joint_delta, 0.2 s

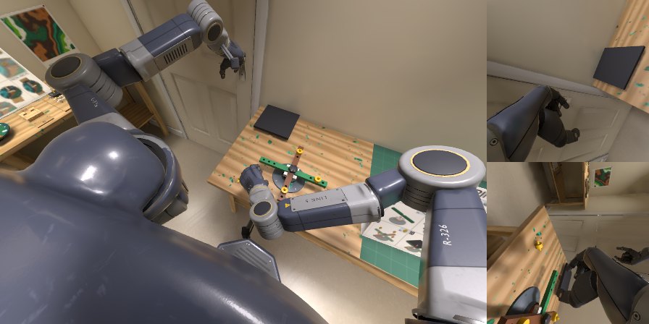R joints -13 83 -120 109 12 -75 50, 345 145 149, 73 -8 -68, 10 100 -1, 25, tips 15 19 125, 15 75 125, 6 43 74, -10 40 66, -21 40 59. L joints 69 95 -80 84 71 -62 -4, 582 439 334, 12 40 -91, -96 27 -1, 30, tips 15 -16 124, 15 -77 125, 6 -44 74, -10 -40 66, -21 -39 60. Torso joints 630. Base. Head 34 57. Camera 90 43 677, 45 30 -84, 56 -83 0

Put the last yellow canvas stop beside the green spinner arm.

R502500499503498500501500t500500500i500500500m500500499r500500499l500500499 L499501500502499499503500t500500500i500500500m500500500r500500500l500500500 B494547468
